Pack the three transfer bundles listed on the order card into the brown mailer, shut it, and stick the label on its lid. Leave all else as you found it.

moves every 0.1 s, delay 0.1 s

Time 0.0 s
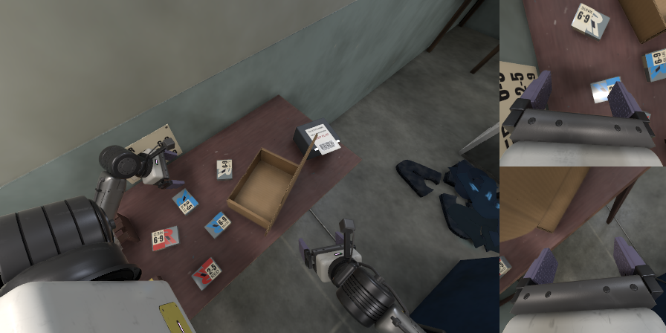C561 R550651271487576564598502518094e606603177 L442655326548583530535513407094e395651242

hold
R500497500 L500497500
R500490500e500491500 L500490500e500491500
R500482500e500482500 L500482500e500482500
R500476500e500476500 L500476500e500477500
R500476500e500477500 L500477500e500478501
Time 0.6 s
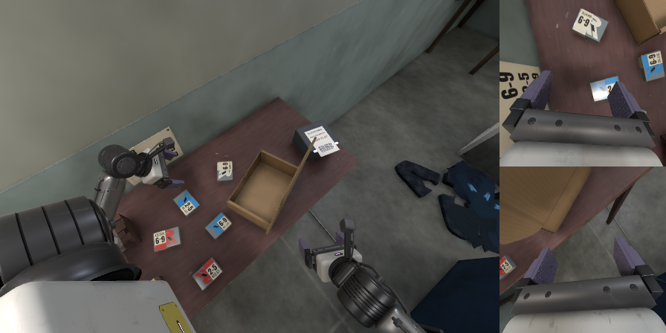C561 R550650270487576564598502518094e606602177 L442654326548583530535513407094e395651243

R500479500e500479500 L500479500e500478500
R500487500e499485500 L500487500e501482498
hold
R500500500
hold
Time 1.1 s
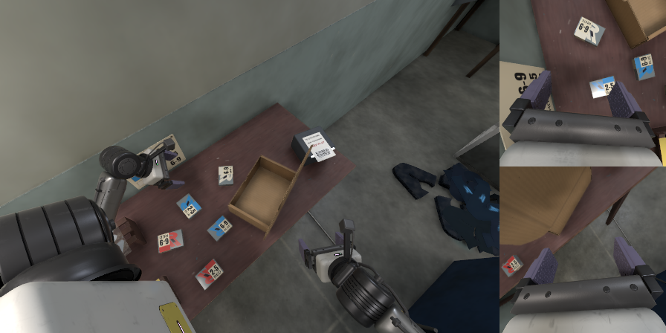C561 R550651270487576564598502518094e606603177 L442656326548583530535513407094e395651242

hold
hold
R516500489500508500500
R532500479501516499500
R541500473501519499500
R541499473501519499500
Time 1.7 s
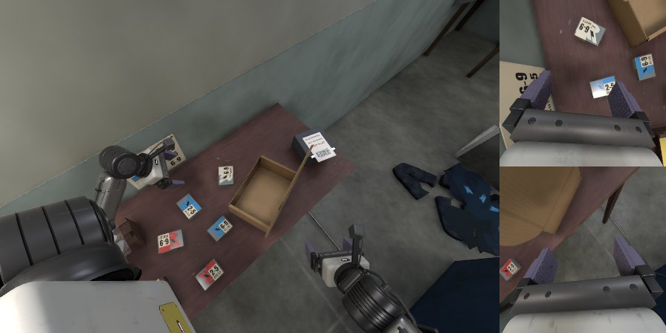C561 R559651265497575566600501504094e606603166 L442655326548582530535513407094e395651242

R541499474501520500500
R540500474500520499500
R540500473500520499500
R540499474501519499500
R540499473501519499500
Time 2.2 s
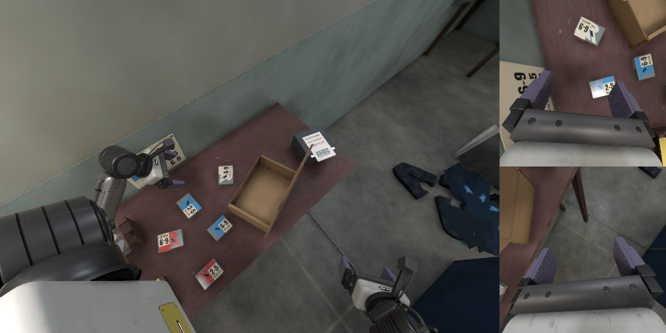C561 R580651251521575563595500469094e605601148 L442655326548582530535513407094e395651242

R537500475500518499500
R524499484500512499500
R509500494
hold
R499500500500500500500
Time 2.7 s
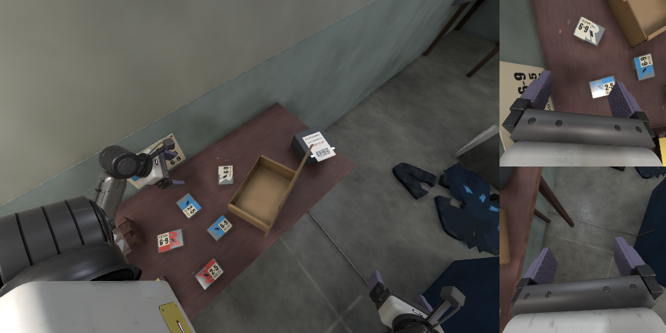C561 R593650243534574558587500450094e604600141 L442655326548582530535513407094e395651242

B500500501
B500498508
B500494521
B500489536
B500484550
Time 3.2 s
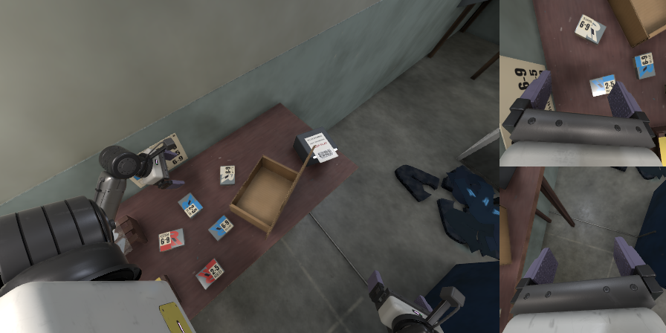C561 R592650243534574558586500450094e605600142 L442655326548582530535513407094e395651240

B499481561
B498479570
B497477575
B496477577
B494478574
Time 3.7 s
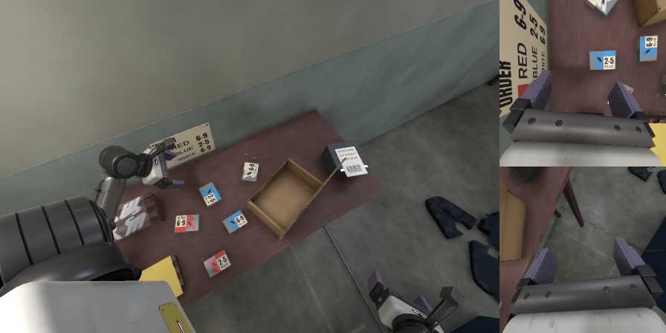C561 R592650243534574558587500450094e606600143 L442655326548582530535513407094e395651239

B494480569
B494483560
B494487549
B495491535
B498495520
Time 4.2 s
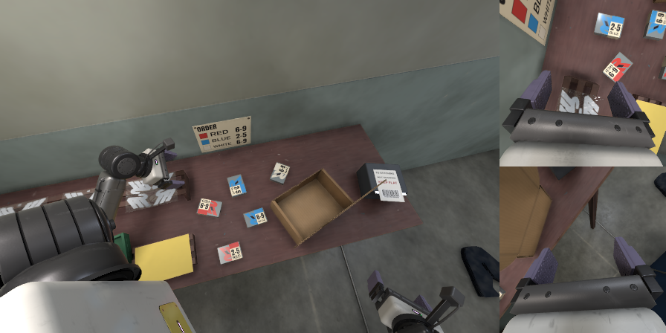C561 R592650243534574558586500450094e605600142 L442655326548582530535513407094e395651241

hold
hold
hold
hold
hold
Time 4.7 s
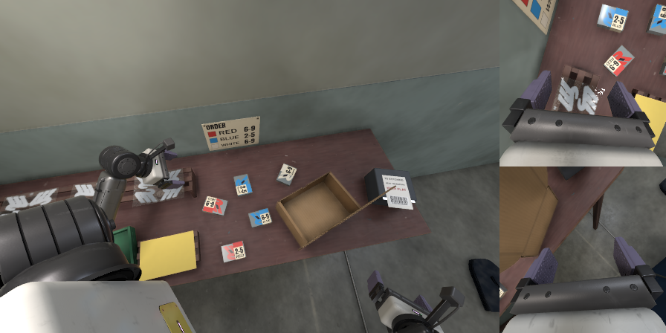C561 R592650243534574558587500450094e604600141 L442655326548583530535513407094e395651242

hold
hold
L511510493498506501489
L522519486497513502500
L527524483497516503500
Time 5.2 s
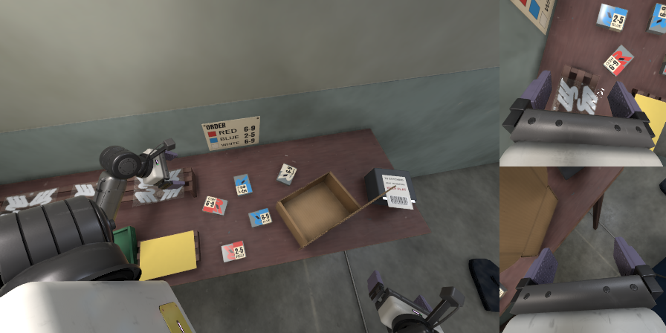C561 R592650243534574558586500450094e604600141 L445658324549583526530512405094e396651242

L526524483496516503500
L526523483496516503500
L526523483496516503500
L526523482496516503500
L525523483496516503500
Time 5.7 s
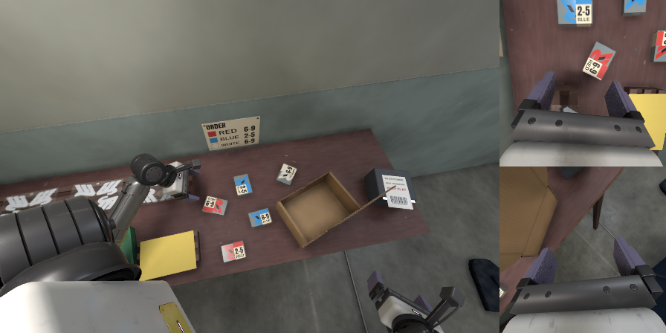C561 R592650243534574558586500450094e604600141 L459670316549587506501506400083e397652245

L525523483496516503500
L524522484496514503500
L515513490498509502500
L505505497
L499500500
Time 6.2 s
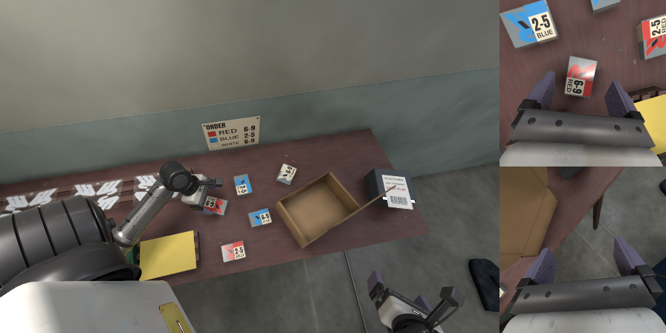C561 R592650243534574558586500450094e604600141 L469680309544589490478500402083e399654250

hold
L502502499
L508513498
L515525498
L515530498
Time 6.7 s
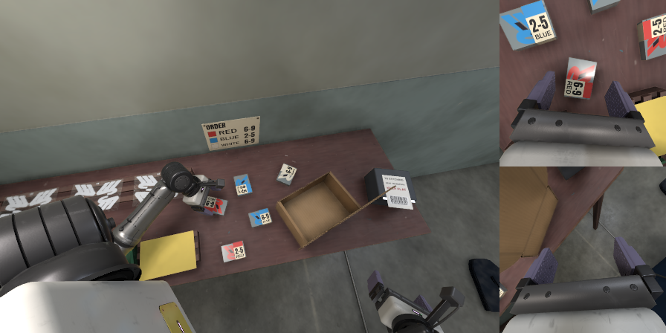C561 R592650243534574558586500450094e604600141 L471684308544589490478500402083e402655249

L511528498500500500467
L505522498
L501514499
L500506501
hold
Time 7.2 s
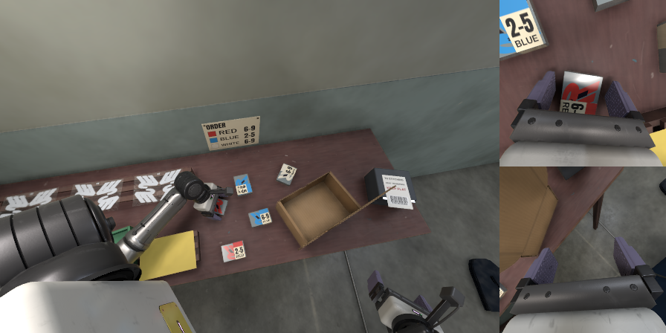C561 R592650243534574558586500450094e604600141 L475695307544589490478500402081e405656247

hold
L500500500
hold
hold
L503489500
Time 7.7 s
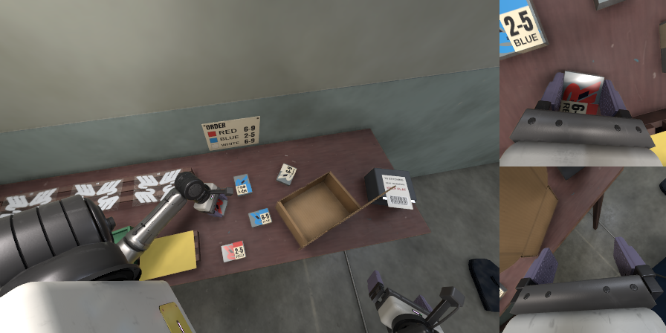C561 R592650243534574558587500450094e604600141 L475695308544589490478500402058e405657247

L508478499500499500500
L522474499500497500500
L536477497500494499500
L545480496500493499500
L548481496500493500500
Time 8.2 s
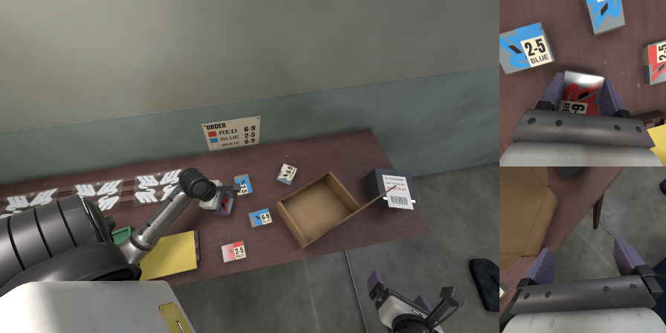C561 R592650243534574558586500450094e604600141 L486685307545589493484500401058e415660249

L548481497500493500500e542511509
L549481497500492500500e543508508
L548482496500492500500
L549482496500493500500
L549482496500493500500
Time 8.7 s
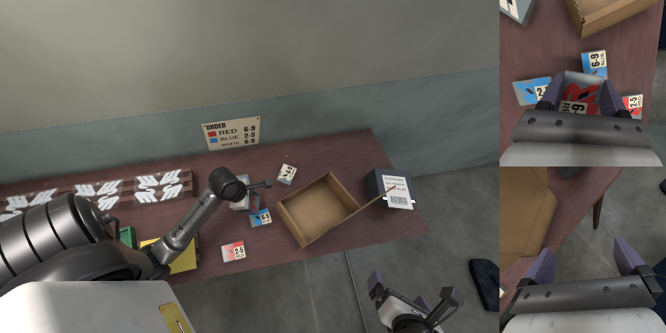C561 R592650243534574558586500450094e604600141 L511676305545589499498500400058e438665253

L549481497500492500500
L548483497500492500500
L548485497500492499500e543495504
L548490498500493499500
L548496499500493500500e537492504
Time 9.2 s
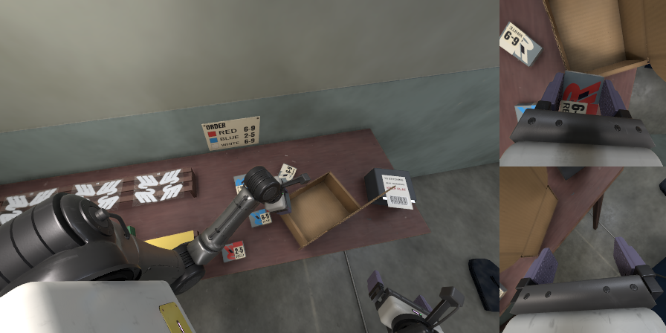C561 R592650243534574558586500450094e604600141 L536667304545589505512500401058e462663254

L549504500500492500500e532492507
L548510501500492500500e526492512
L548515502500493500500e522492519
L545516502500493499500e521491520
L528511502e513495512
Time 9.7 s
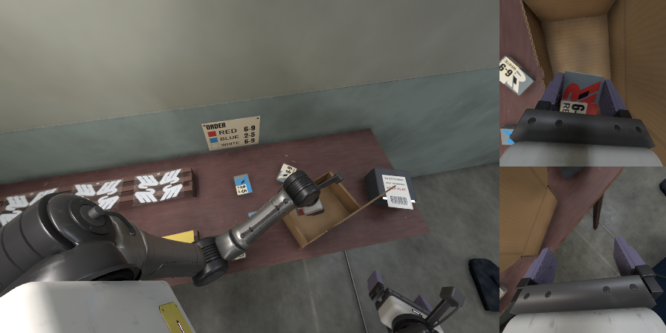C561 R592650243534574558586500450094e604600141 L562671304544589511525500403058e476658262

L509504501500498500500e505498504
L499501500
hold
L501503501
L503517502
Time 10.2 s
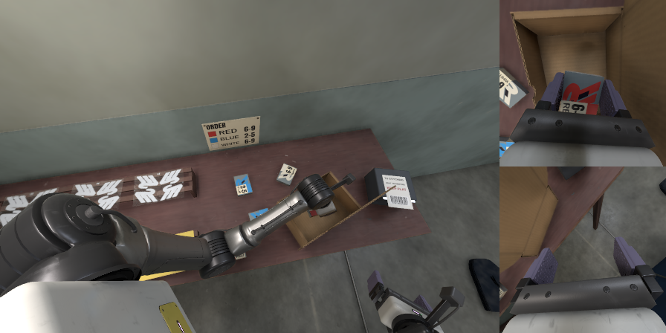C561 R592650243534574558587500450094e604600141 L567673305544589513528500404058e478658263

L505531503
L506539503e496501502
L506538503e497501504
L504532503
L502523502500500500513
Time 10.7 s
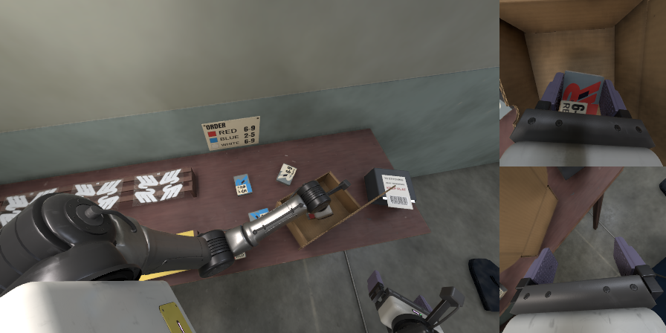C561 R592650243534574558586500450094e604600141 L569690306543589512528500404058e477658264

L501512500
hold
hold
hold
hold
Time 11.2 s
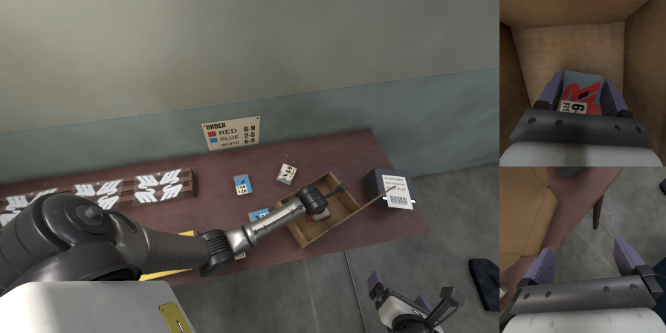C561 R592650243534574558587500450094e604600141 L570694306543589513528500404071e477658263

hold
hold
L500477500
L499455501e504498501
L495448502e503498503
L486456504500500500523e498501504
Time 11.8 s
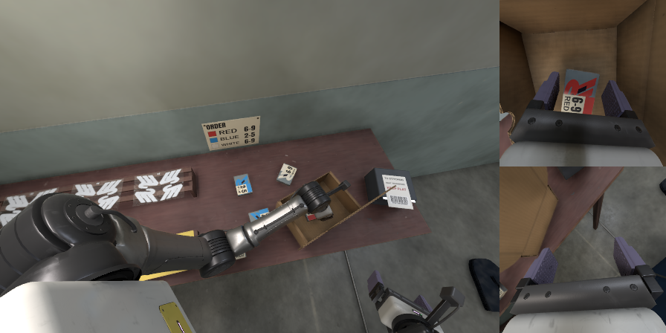C561 R592650243534574558587500450094e604600141 L569682306544589512528500404071e478657264

L472470507e490504495
L459483510e482508488
L450493512500501500500e472510489
L445496513e466511494
L445497514e471508488
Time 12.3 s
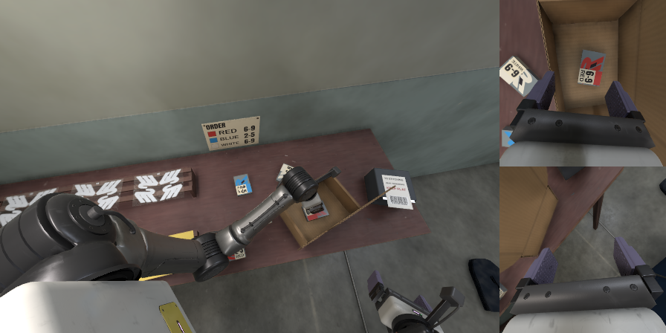C561 R592650243534574558587500450094e604600141 L551671311544589512527500404093e467661260

L446498514500501500500e472507488
L447501514e468507495
L446504516e463506501
L446507518e462505502
L449509518500501500500e462503502
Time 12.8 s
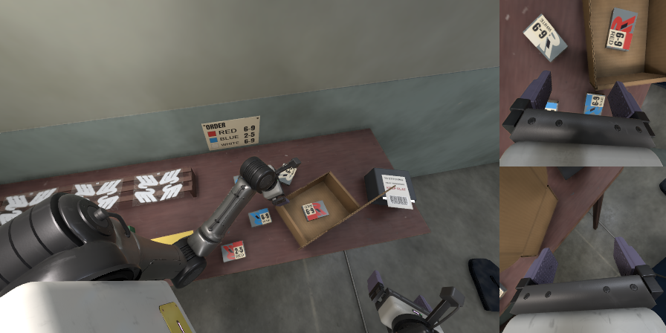C561 R592650243534574558587500450094e604600141 L523671318544589512526500403094e450664258

L450513519e462501502
L450515520e462499502
L450517521500500500500e463498502
L454516519e466498502
L470510512
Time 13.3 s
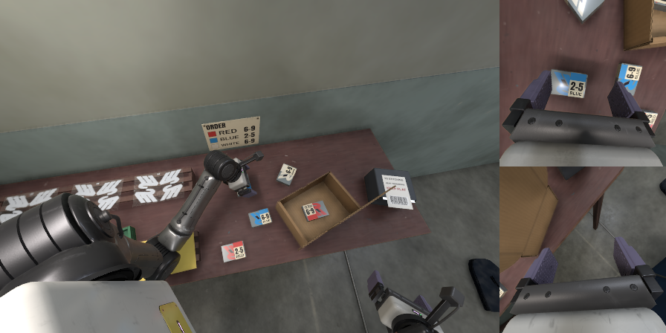C561 R592651243534574558587500450094e604600141 L496678328545589511525500403094e431664259

hold
hold
L502500500
hold
hold
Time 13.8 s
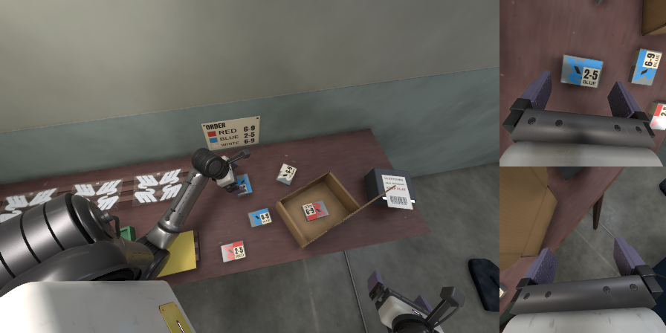C561 R592650243534574558587500450094e604600141 L491680330545589511525500403094e429664259

L509513502
L516526503
L516532503
L511528502500500500481
L505521501
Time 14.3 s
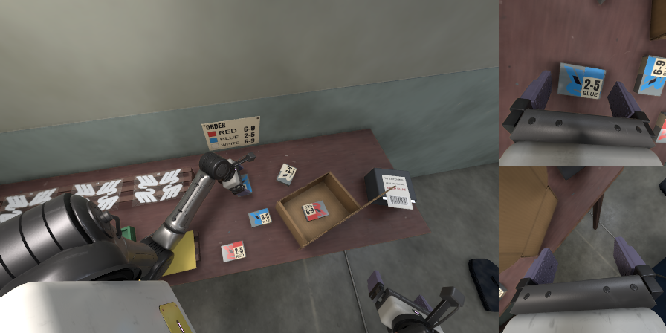C561 R592650243534574558586500450094e604600141 L497690331545589511525500403094e433664258

L501514500
L500507500
hold
hold
hold
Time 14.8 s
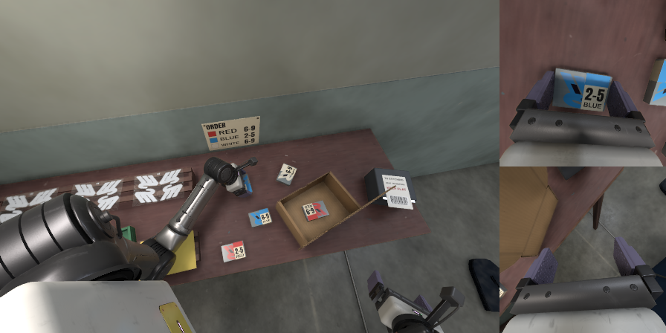C561 R592650243534574558587500450094e604600141 L497694331545589511525500403084e434664258

hold
L502487499
L507474497
L521467493e513501505
L534468488
L541469484
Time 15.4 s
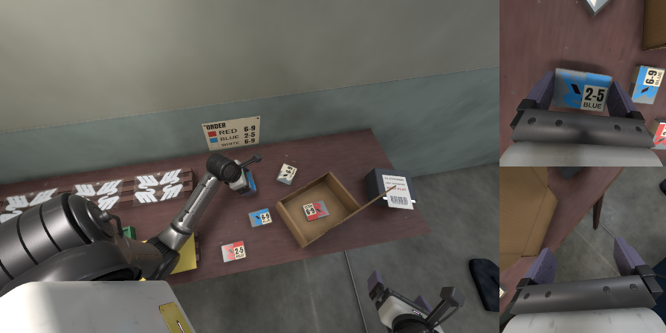C561 R592650243534574558586500450094e604600141 L505683329545589512525500403084e439665259

L543470483
L544471483500499500500
L545474483e535496501
L545479482e534495500
L545486482e533495498
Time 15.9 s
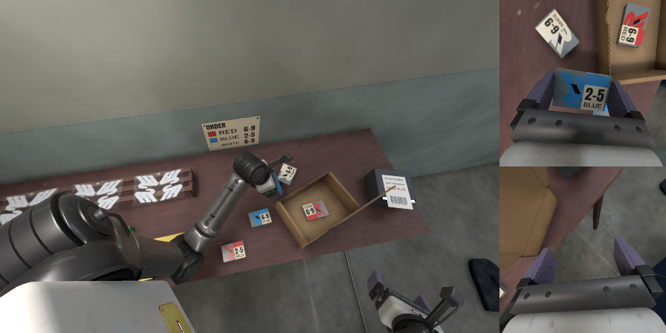C561 R592650243534574558586500450094e604600141 L528669320544589512526500404084e457663260

L547492481500499499500e533494495
L549498481e531493493
L549504481e526492498
L550509480e521493505
L550511480e519493510
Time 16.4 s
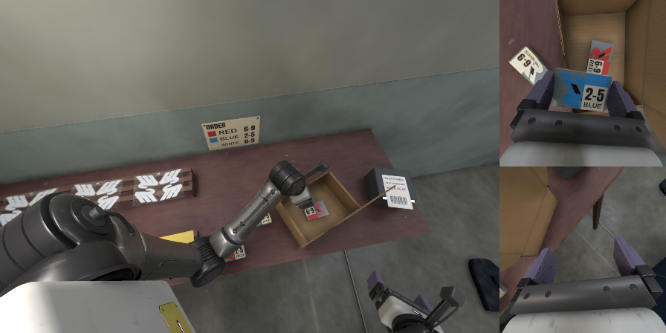C561 R592650243534574558586500450094e604600141 L553669310545589513527500404084e472660259

L546510482500499500500e518493512
L529506489e511495510
L510503496
hold
hold
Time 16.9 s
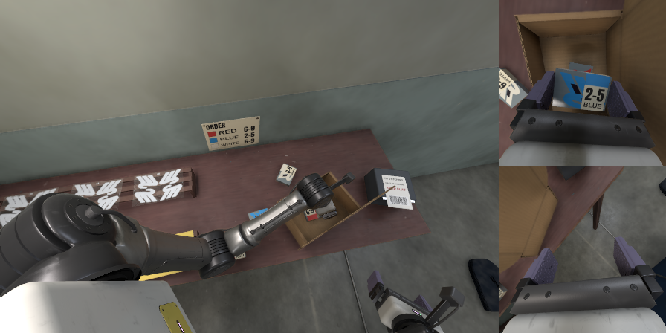C561 R592650243534574558587500450094e604600141 L566672305545589513528500404084e478658262

hold
hold
L500514500
L500528500
L499535500
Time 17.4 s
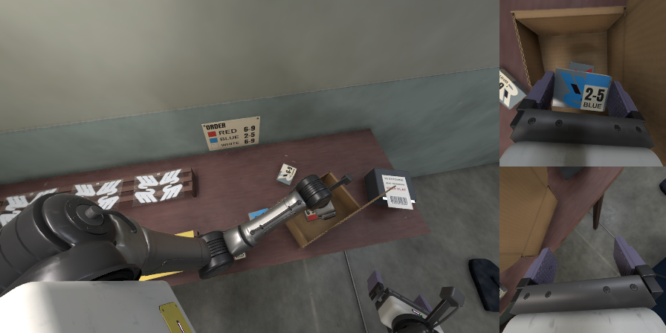C561 R592650243534574558586500450094e604600141 L566678305544589513528500404084e476658262

L499532500e492503500
L500526501
L500519500500500500510
L500510500
hold
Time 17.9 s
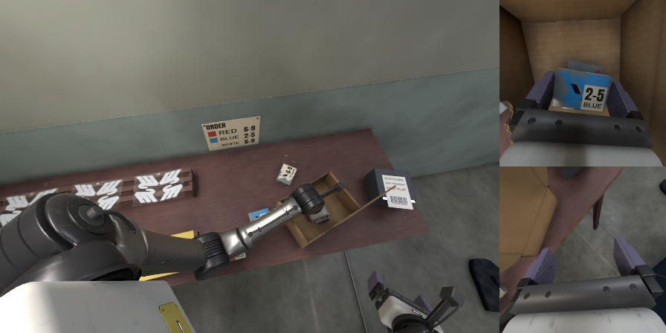C561 R592650243534574558586500450094e604600141 L566690305544589513528500404087e474659261

hold
hold
hold
L500479500
L499459501500501500500e506498504
L497454507500504499500e505497511
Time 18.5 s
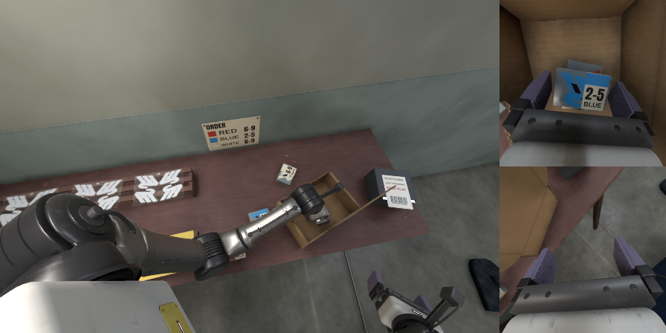C561 R592650243534574558587500450094e604600141 L566684305545589513528500404094e475659262

L492464516500507500500e505497511
L485477526500511499500e503498514
L481488533500515499500e495499524
L478494538500518499500
L477495541500518499500
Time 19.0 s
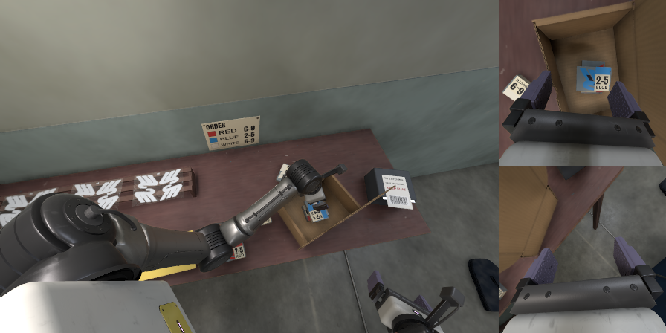C561 R592650243534574558587500450094e604600141 L559671317548588504509500400094e474658273

L476500539500518499500
L475504536500518498500e477495541
L473511533499518498500e473495539
L471515532500518499500
L471520529500518499500
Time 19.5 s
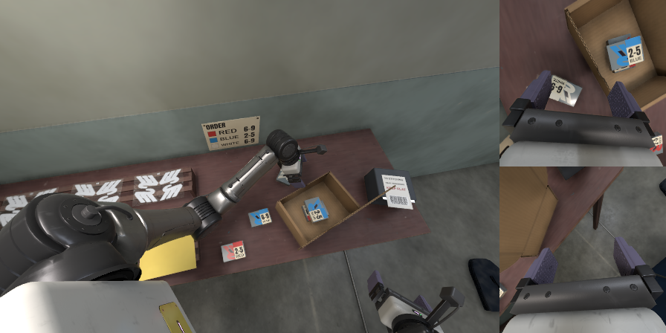C561 R592650243534574558587500450094e604600141 L546673336549586488476499403094e463655292

L473521526500517499500
L482514516500511499500
L493505507
hold
hold
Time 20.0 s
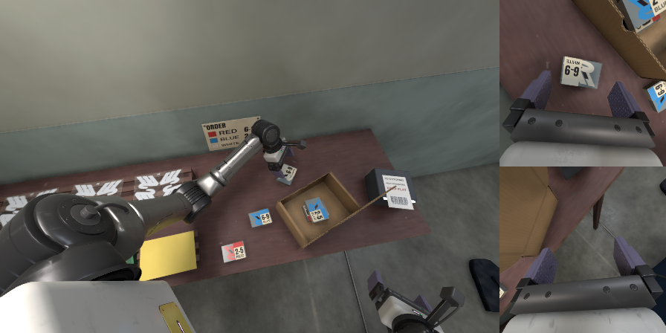C561 R592650243534574558587500450094e604600141 L537679345547586478458500409094e458653298

L508513496
L515526493
L516532491
L512528494500500500482
L505521498
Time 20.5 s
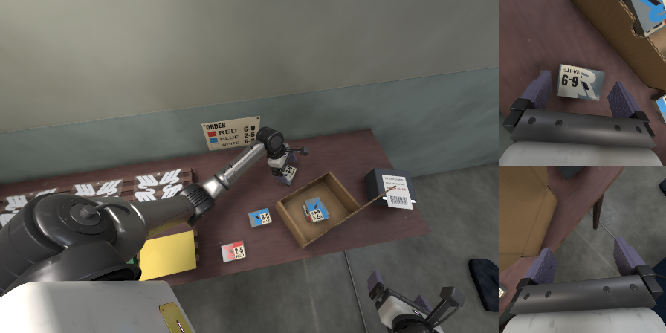C561 R592650243534574558586500450094e604600141 L542689342546586478458500409094e462654296

L502514500
L500507500
hold
hold
hold
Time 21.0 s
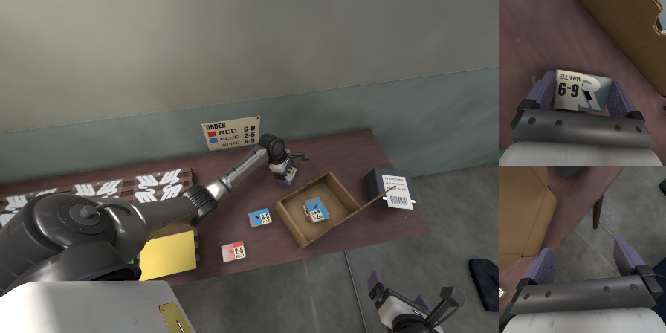C561 R592650243534574558587500450094e604600141 L543694342547586478458500409084e462654295

hold
L500486499500499500500
L502471497500497500500
L505458494500491500500
L509454488500485500500
L513459480500482500500
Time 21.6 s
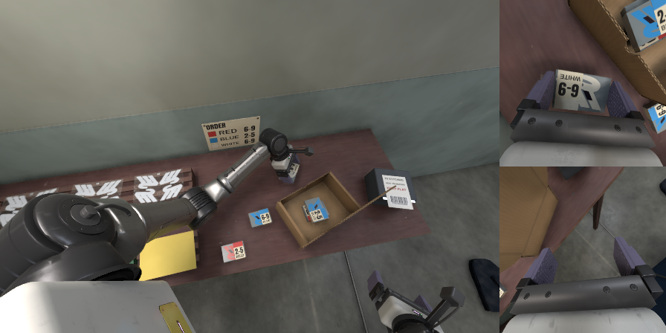C561 R592650243534574558587500450094e604600141 L545679339549586485469500405084e463655292

L517469474500481500500
L522482467499481500500e514507470
L526493461500481500500e515506464
L528501456500481500500e516506458
L529503454500480500500e518504454
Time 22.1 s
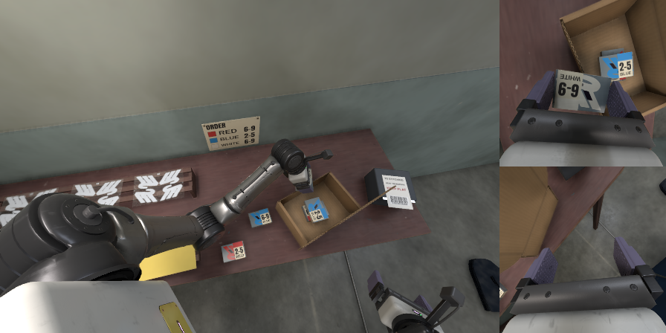C561 R592650243534574558586500450094e604600141 L556671322551586502503500400084e470658276

L529504455500480500500e519501454
L527503458500482500500e515498463
L517502473500489500500e507499480
hold
L499500501
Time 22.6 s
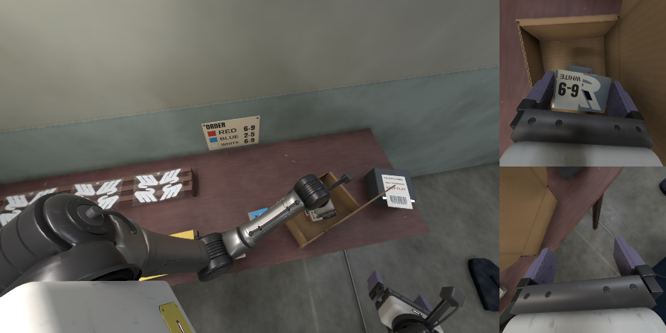C561 R592650243534574558586500450094e604600141 L567672305549586515528500404084e477658261

hold
L500503500
L500518500
L499533501
L499534500
